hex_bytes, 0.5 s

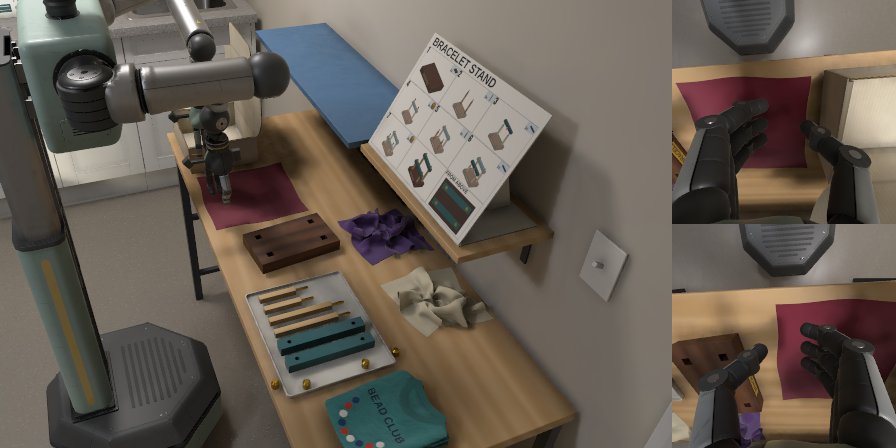R -279 1003 1411, 2 100 -1, -41 1 91, 38, tips 0 -29 145, 23 27 147, 0 27 147, -23 27 147. L -354 978 1607, 1 100 0, -24 0 97, 37, tips 0 28 145, 23 -26 147, 0 -26 147, -23 -26 147. Base. Camera 1113, 2 61 79, 100 -3 0

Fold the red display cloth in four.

81888A9E2800800800B1C80080080080080080080080080080080080086483AB147F27FB65BB40800800800800800800800800800800800800800800800
